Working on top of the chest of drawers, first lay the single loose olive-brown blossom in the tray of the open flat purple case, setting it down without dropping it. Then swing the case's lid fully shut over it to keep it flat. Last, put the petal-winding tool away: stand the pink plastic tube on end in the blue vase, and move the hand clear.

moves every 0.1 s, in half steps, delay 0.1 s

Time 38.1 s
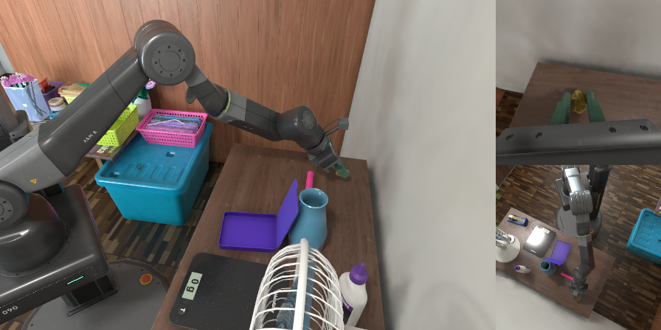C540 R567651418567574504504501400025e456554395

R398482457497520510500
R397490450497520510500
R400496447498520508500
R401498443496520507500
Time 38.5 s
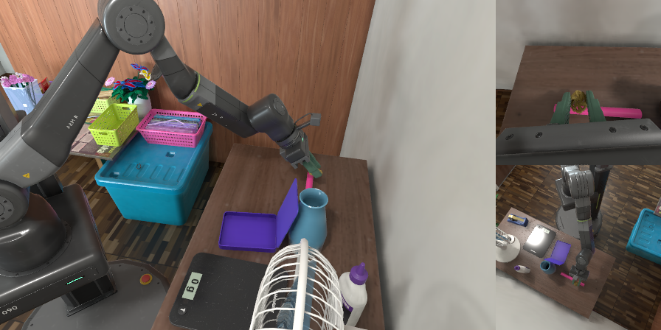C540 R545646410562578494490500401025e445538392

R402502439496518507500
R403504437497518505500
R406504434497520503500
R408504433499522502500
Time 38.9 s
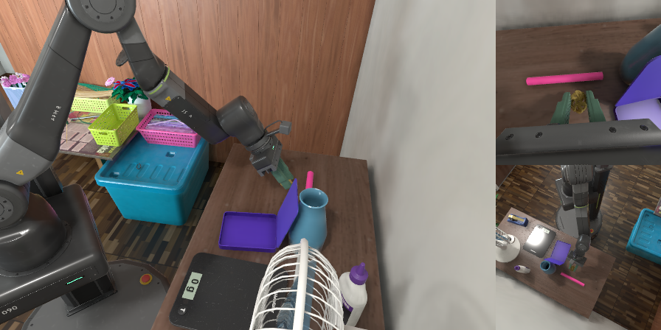C540 R524646398557580483476497403025e437529387

R412504425500524500500
R419506421500526500500
R440510422501528496500
R462510426502526494500
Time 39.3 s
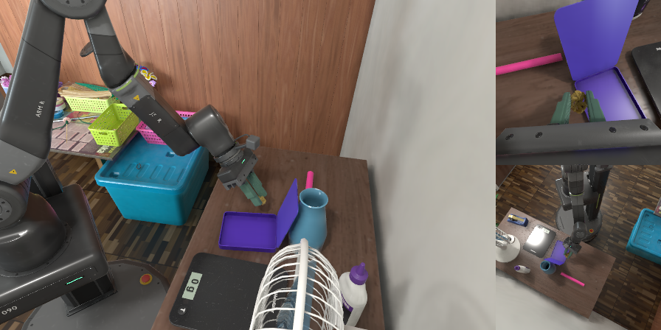C540 R505647383553580474460497409025e431522381

R484508442503520497500
R499506463503514497500
R503504482501508498500
R500500492
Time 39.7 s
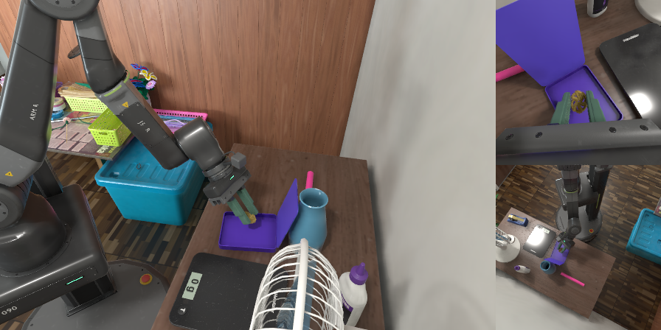C540 R501649370552579467446500416025e432522376

hold
hold
R498514499
R498530501
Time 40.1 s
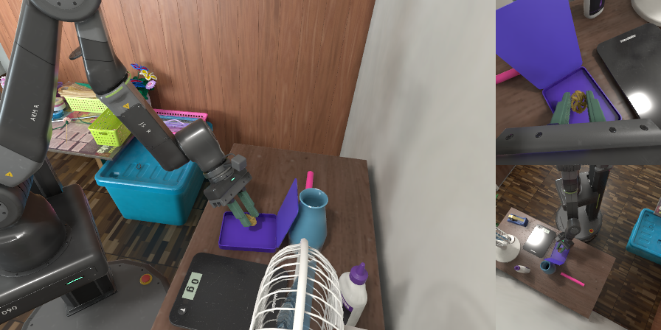C540 R501649369551579466445500417025e432522376

R498532499
R498526499
R498522499
R498518499
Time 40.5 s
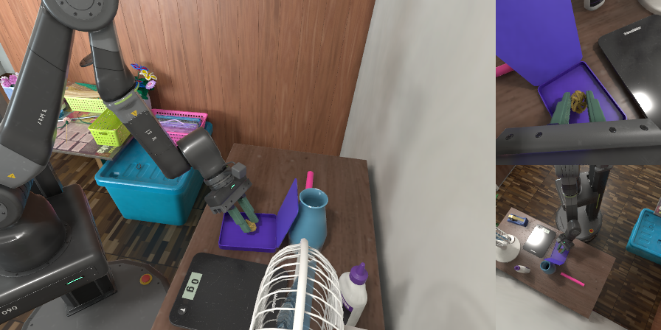C540 R501655370551579466445500417025e437526376

R499514498
R499512498
R498508499
R498502499501500498523
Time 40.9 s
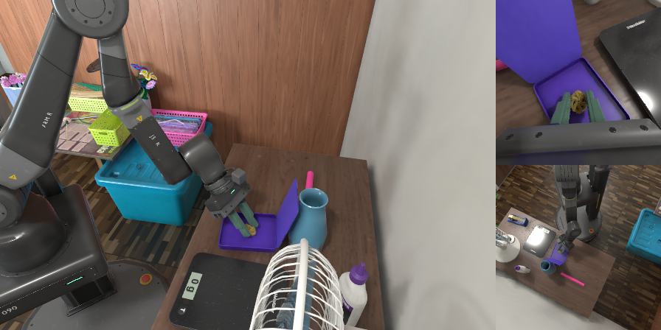C540 R501659370551579466445500417025e441528376

hold
R498498499500500500500
hold
hold
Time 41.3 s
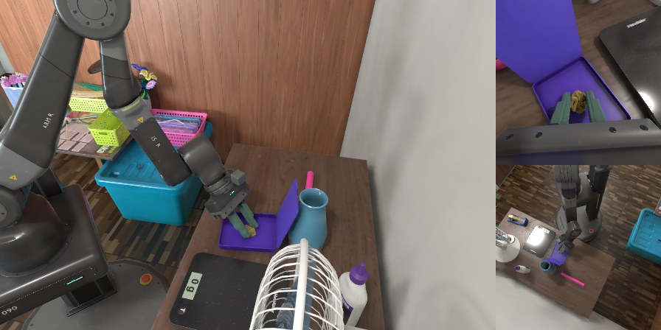C540 R501659370552579466445500417035e441529376

hold
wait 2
R501478498497504495500
R503454497492510492500
R505426495487518486500
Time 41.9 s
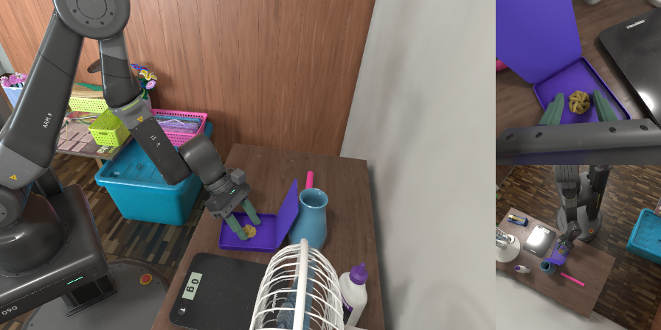C540 R501658370552578465444500417048e440528377

R510408494484526481500
R516398494484534481500
R522400495488542484497
R529408499497548489500
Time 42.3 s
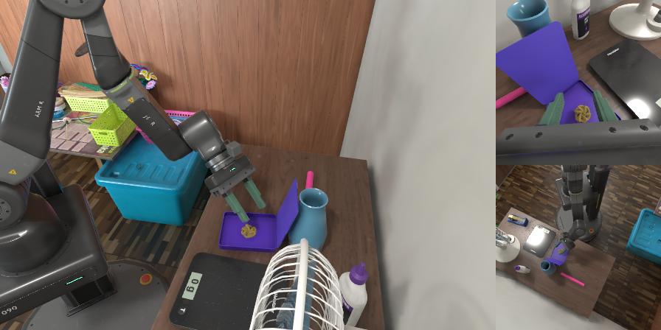C540 R503639368553567448430500429048e430522382

R534418503504552493500
R538432504511554499497
R544446507518552503494
R547458510523548506500
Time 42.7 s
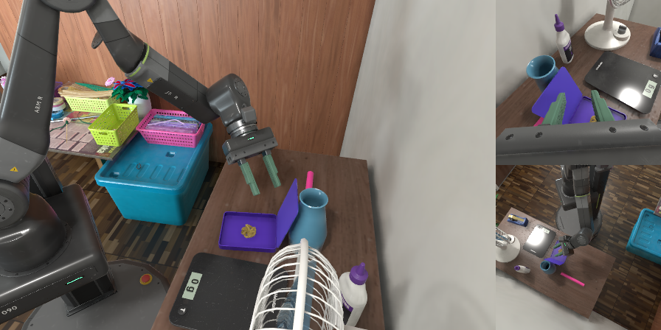C540 R511622369533566433409505460042e428522385

R548466513529544510495
R546476514534538513500
R543482516539532516500
R537490516541526519500
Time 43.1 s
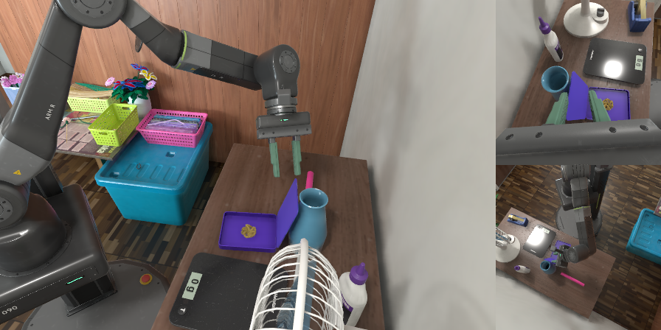C540 R521614372506581442400502493034e437528385

R531500516542522521500
R521512514539516525500
R514518510533508523500
R505518505524504519500
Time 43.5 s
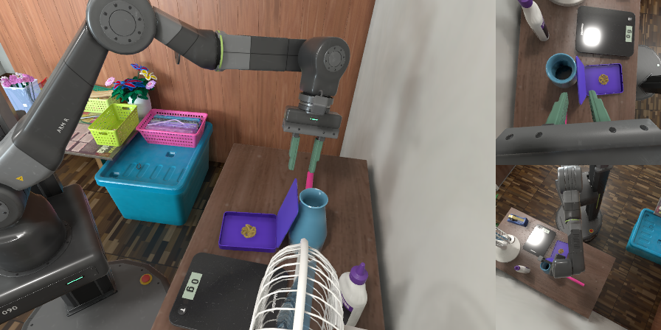C540 R528614376483594470401485508034e449537381

R499514504515502512500
R498508501509502506500
hold
R496500499
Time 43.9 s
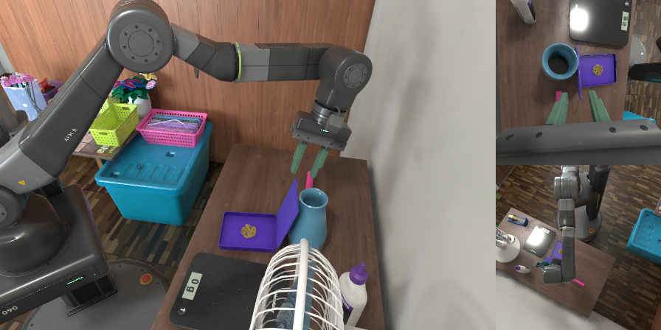C540 R529618377473595483404474508034e454543379

hold
R498502499
R494512498
R488524499
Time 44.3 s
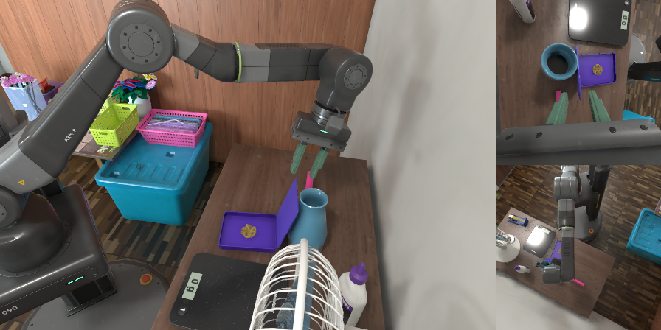C540 R529618377473595483404474508034e454543378

R486530498
R486532498
R488528497499500498500
R492522498
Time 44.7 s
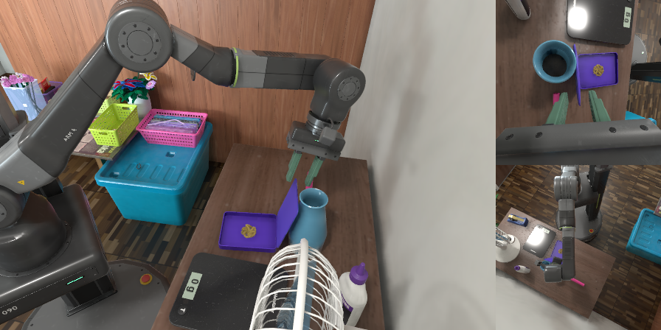C540 R527625377473595483404474508034e454542378

hold
R498502499
hold
R498498499500500500466
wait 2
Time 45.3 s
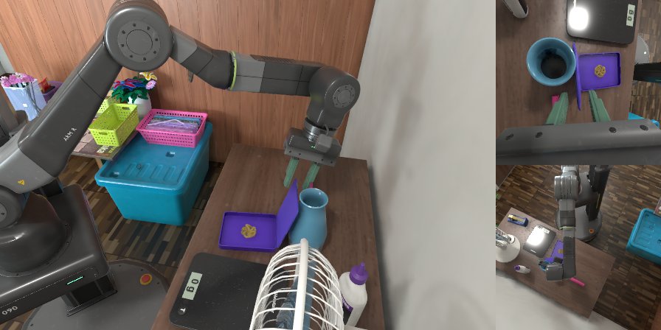C540 R526628376474595483404475508034e454542379

hold
hold
hold
hold
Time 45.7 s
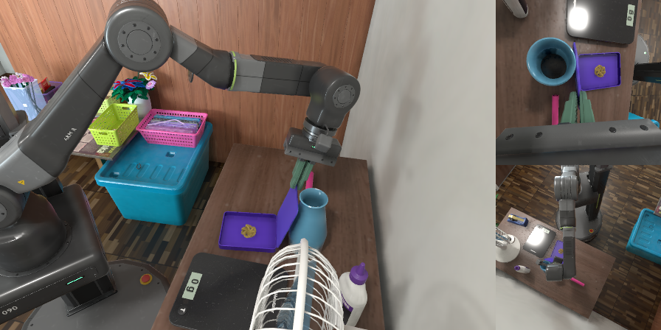C540 R526628376474595483404475508004e454542379

hold
R494498500501500496500
R485496500499500489500
R475496502499500479500
R467494502497500470500
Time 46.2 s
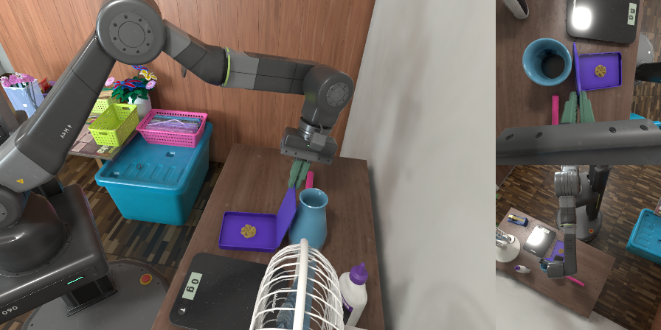C540 R524627377479596482402480508004e451539379

R462496502496500466500
R460498502496500466500
R458502501496500466500
R458504501496500466500
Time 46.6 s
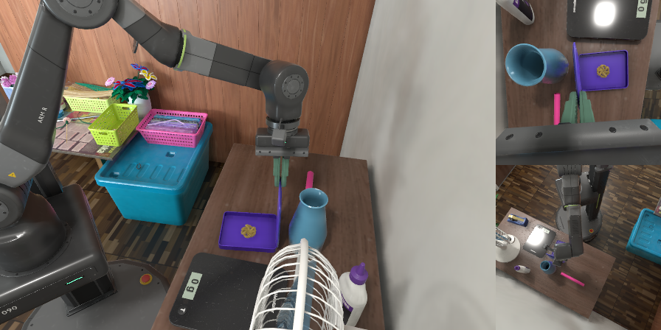C540 R516626377504598480401506508004e436525378

R460506502496500466500
R461510500497500464500
R463510501498500467500
R467510502497500472500
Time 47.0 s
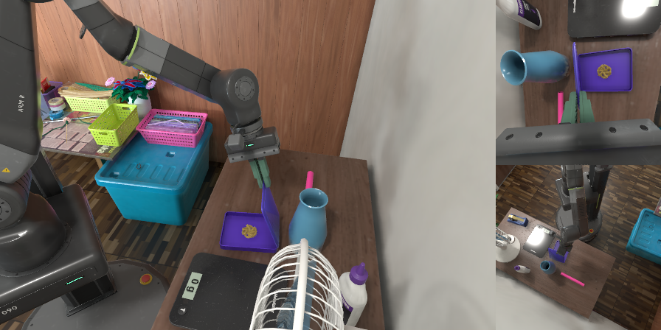C540 R508628378531592478406533508004e422516377

R477508502497500479500
R483506502500498485500
R490504499502498492530
R494502498
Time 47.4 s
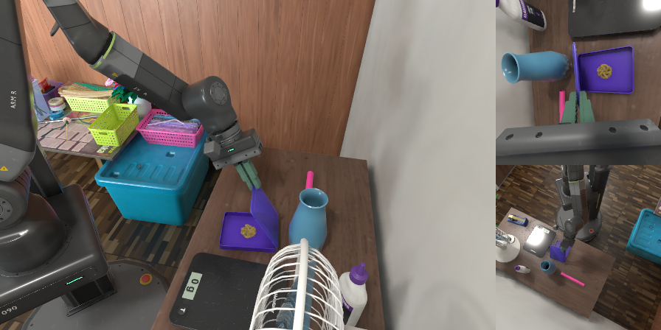C540 R503630378544587477412546507004e416513376

hold
hold
hold
hold
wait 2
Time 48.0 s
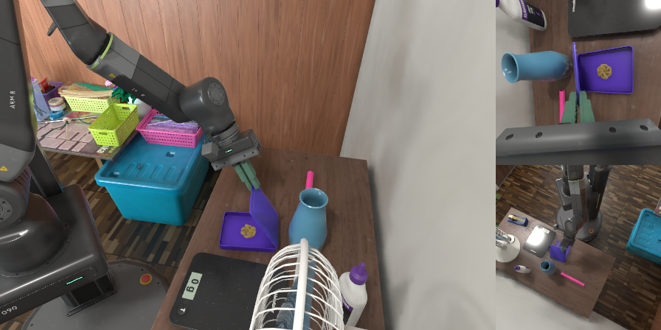C540 R503630378545587477412547507004e416513376

hold
hold
R490504499
R471514501499500502500
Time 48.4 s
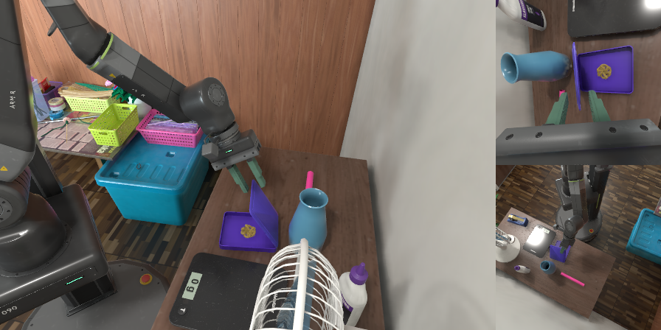C540 R503630378544587478412547507034e416513376

R450530503501500504500
R435546504502500507500
R435560504501500511500
R446570502501500511500
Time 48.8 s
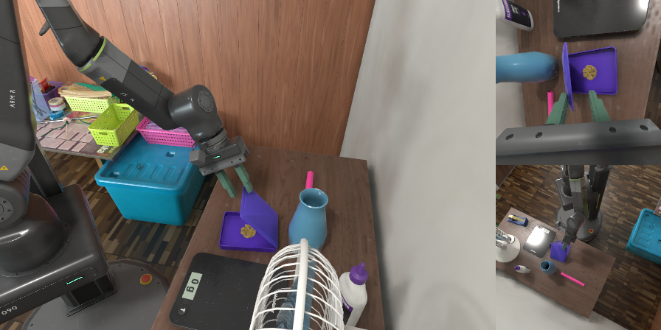C540 R493636379542588478411544507034e415513377

R458570501499500510500
R473560501500500508500
R483546502502500507500
R488534499502500507500
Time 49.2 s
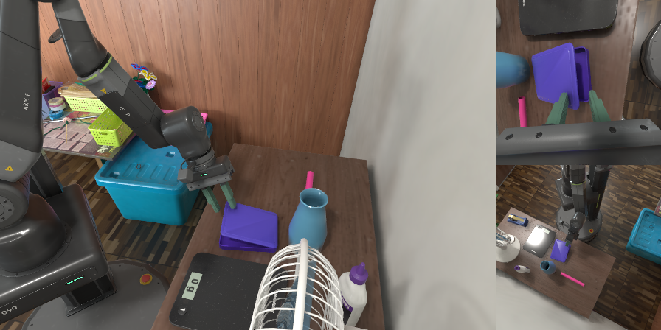C540 R484651380535591478408538507034e422517381

R494524498501500504500
R499516498
R499510498
R498506499
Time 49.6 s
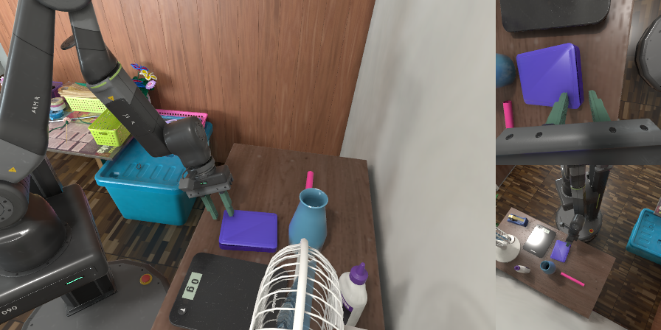C540 R483657380532592478406535507034e427520383

R498506499
R499506498
R501504498
hold
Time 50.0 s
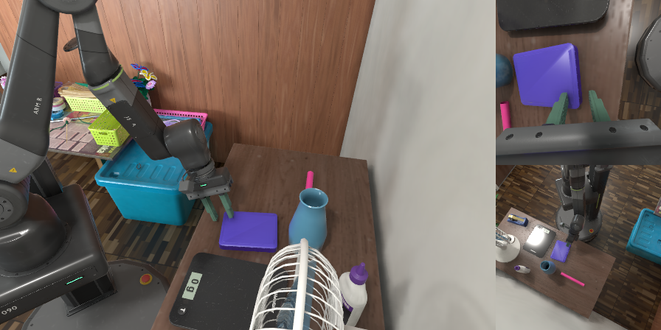C540 R483658380533592478407535507034e428521383

hold
R504482501498500499504
R515458506495502495509
R536442520492504492500
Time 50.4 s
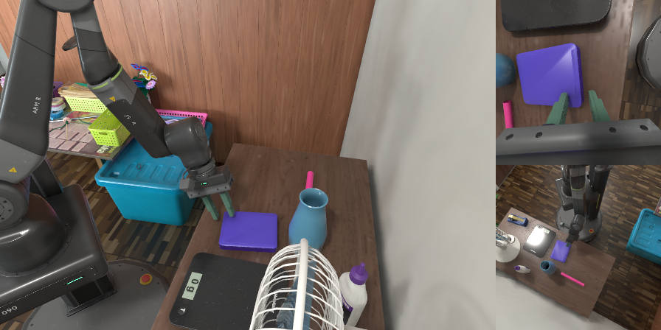C540 R484655380533592477407536507034e427521383

R559440534489506495510
R575452546490508499500
R581470552493512502500
R585484555498514506500
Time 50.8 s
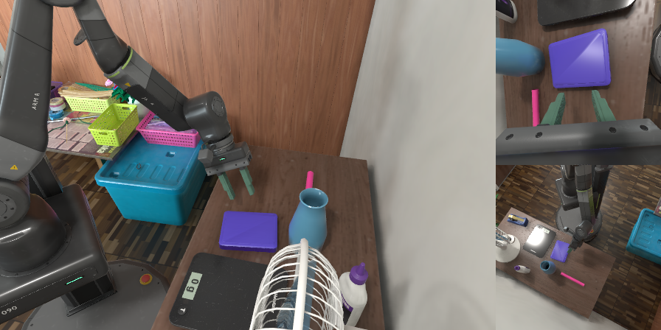C540 R497644389534589469408539510044e424520387

R584490557501512511500
R584496559505512512500
R586500560511510513500
R586504560515508514500
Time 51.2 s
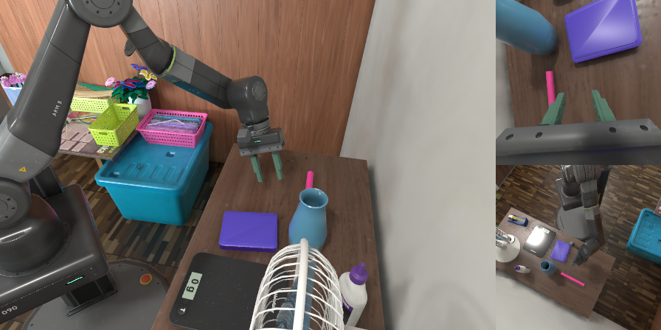C540 R516643402524592469407531519044e434529394

R585506562519506515500
R585508563523502516500
R583508561526498517500
R573512554527494515500
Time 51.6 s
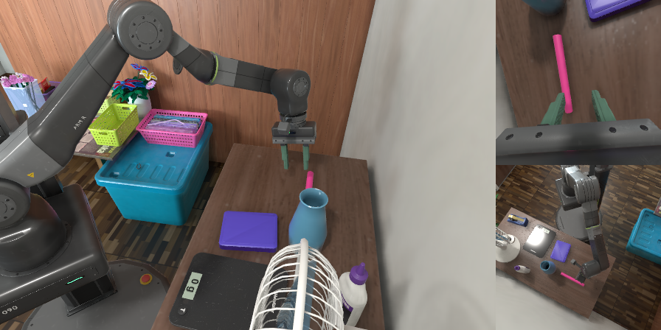C540 R535645416510598482405515526044e448545399

R559514544526492513500
R538514530520494509500
R519514515513496507500
R507508506
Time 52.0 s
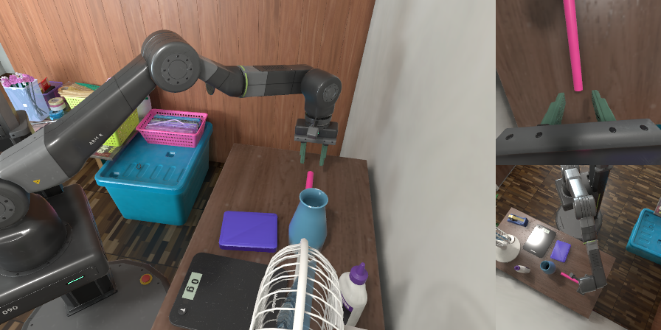C540 R546648424501600498403501523044e459562400

R500502500502498501500
hold
R498498499
R500502500
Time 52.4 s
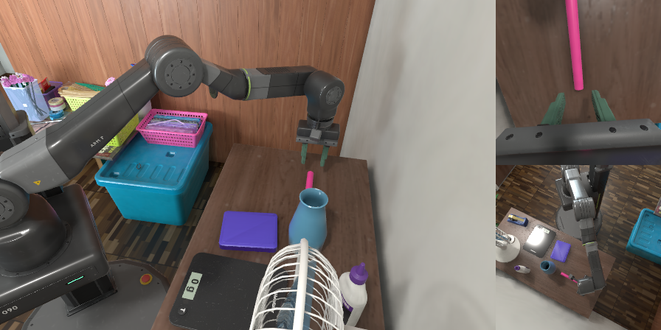C540 R546649425500600500402500521044e460565400

R498520499
R498538499
R498542499
R498538499
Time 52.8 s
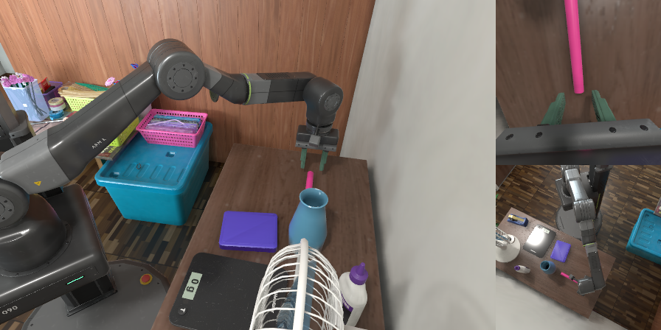C540 R546655425500600500402500521044e461566400

R496532499
R496526499
R499514498
hold
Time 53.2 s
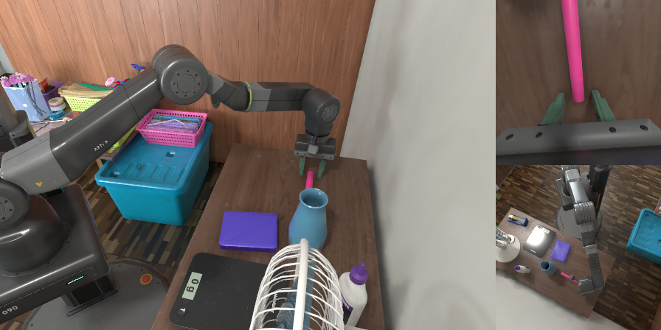C540 R546662425500600500402500521044e462570401

hold
R498498499500500500460
R498498499500500500460
R498498499500500500460
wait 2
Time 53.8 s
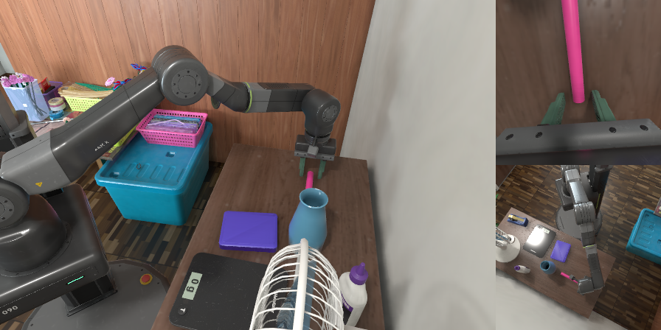C540 R546662425500600500402500521036e462570401

R498498499500500500475
hold
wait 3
R496476501503504495500
R491450502509506490500
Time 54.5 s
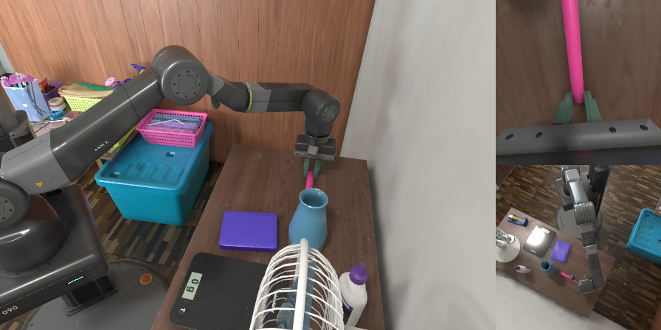C540 R546662425500600500402500521018e462570401

R485420502515510483500
R483404502518514478500
R480392499521516475500
R479392494522516473500
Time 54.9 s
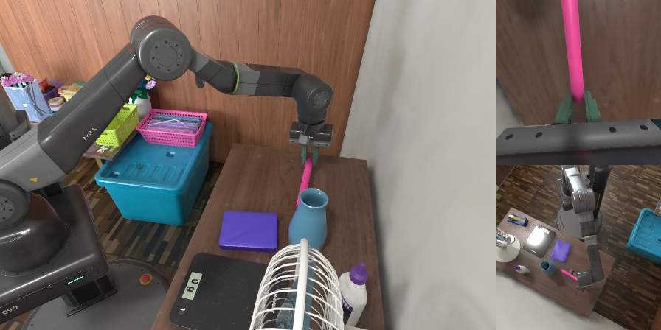C540 R544646426512599509405509529018e454552397

R481392487524518471500
R480392480526520472500
R480392472528522470500
R480394466529524468500
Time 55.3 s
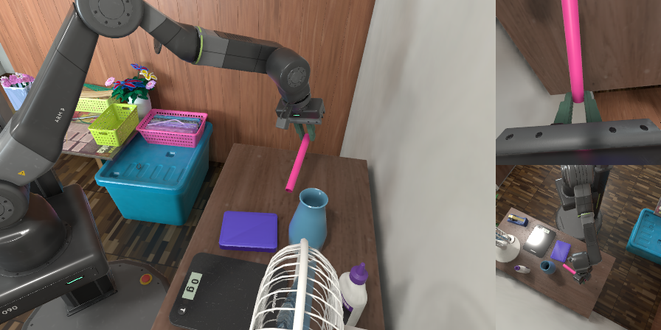C540 R539623423535591523413522545018e438530388

R479400455531526469500
R477404446531526469500
R478410434531528467500
R479418424533530467500
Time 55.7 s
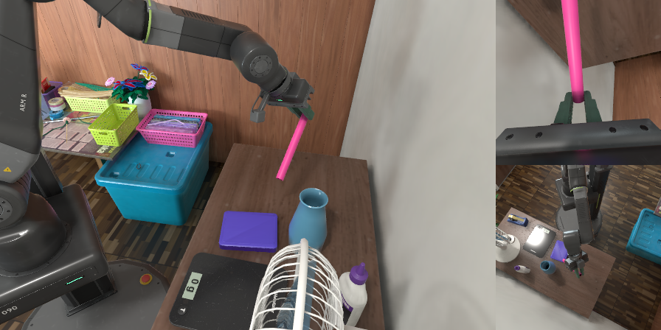C540 R535601414560572533430528566018e419514377

R479428416531530469500
R481436408528530470500
R482440402528532470500
R486444397529532468500
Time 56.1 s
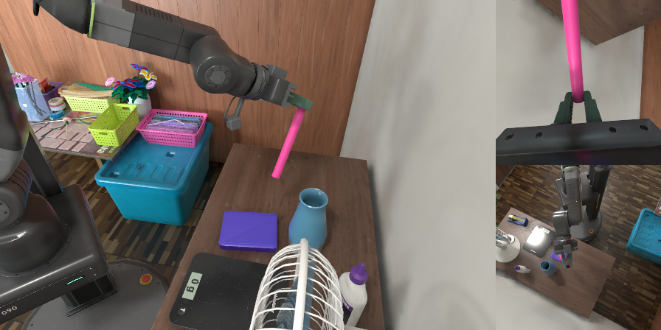C540 R530585397582547531454524585018e404507367

R490448394529532466500
R499452394530532464500
R513462402528530466500
R526476416523526469500
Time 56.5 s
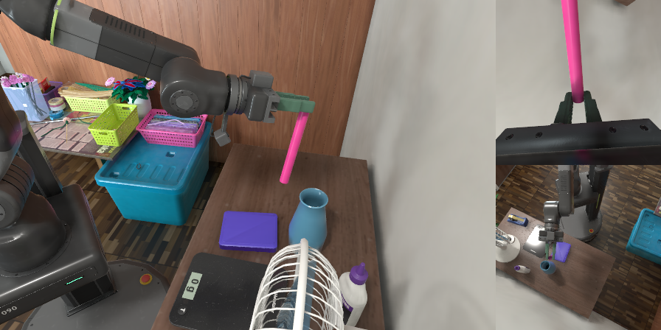C540 R528573374597519517480511597018e398505362

R532490442516520477500
R529500468510512486500
R518502488504506493500
hold
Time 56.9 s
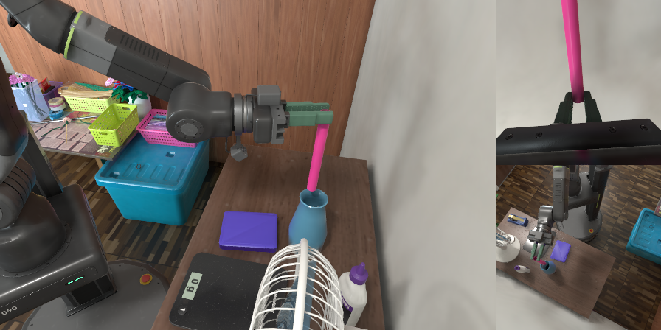C540 R535570361600501504496500600018e407507362

hold
hold
R498518501
R498538501
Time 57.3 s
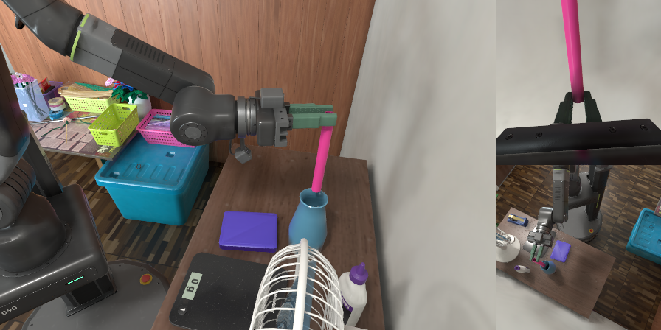C540 R535571361600500503497500600018e408508362

R499560502
R498574499
R498582499
R498586499
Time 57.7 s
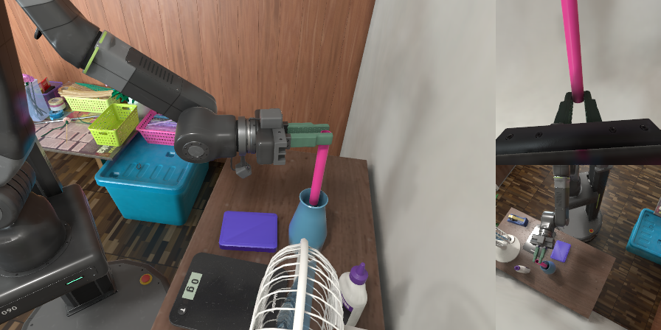C540 R535583361600500503497500600018e417511364

R498588499
R498586499
R498572499
R498558499
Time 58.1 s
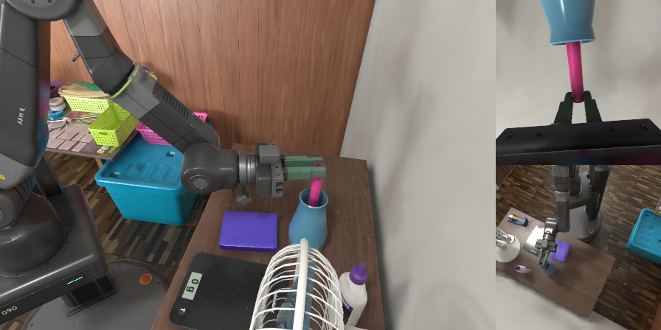C540 R535602361600500503497500600018e432520367

R498542499
R498532499
R498524499
R498520499
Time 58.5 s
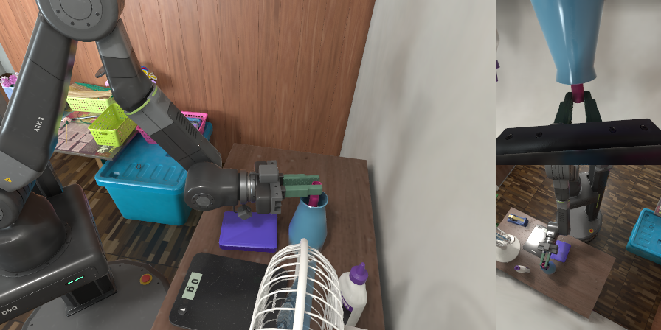C540 R535612361600500503497500600018e441527369

R498514499
R498510499
R498508499
R498506499
